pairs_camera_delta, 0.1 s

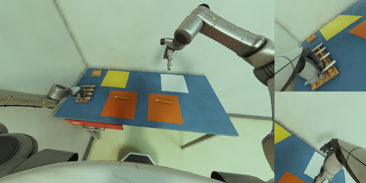R 190 -189 586, 0 64 77, 10 -76 64, 104, tips 9 -10 133, 25 112 135, 6 113 135, -11 113 131. L -464 51 783, 0 65 76, -4 76 -64, 7, tips 16 -38 134, 24 -61 135, 6 -60 135, -12 -59 131. Base. Head 6 50. Camera 795, 0 -64 -77

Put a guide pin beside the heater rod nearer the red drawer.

R: position x=+0 y=+0 z=+0 | L: position x=+0 y=+0 z=+0 rotation rx=+0.0 ry=+0.0 rz=-0.1 grip=-7 thumb thumb_x=+2 thumb_y=-21 thumb_z=-7 index index_x=-2 index_y=+10 index_z=-4 middle middle_x=+0 middle_y=+7 middle_z=-3 ring ring_x=+0 ring_y=+4 ring_z=-2 | base forward=+0 left=+0 turn_left=+0.0 | head pan=+0.1 tilt=+0.0
